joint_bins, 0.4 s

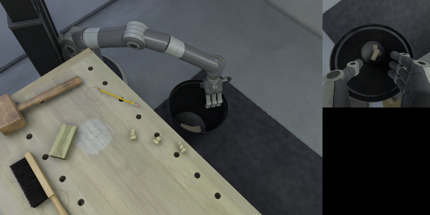R joints 42 55 17 60 -36 69 55, 689 -416 457, 12 -9 -99, -17 -98 7, 74, tips 0 -49 176, 30 47 178, 0 48 178, -30 48 179. Torso joints 266. Camera 118 -961 1664, 21 41 -89, 94 -32 7

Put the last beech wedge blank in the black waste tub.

124 122 127 121 127 144 121 124 128 128 128 128 128 128 128 128 128 128 128 128 128
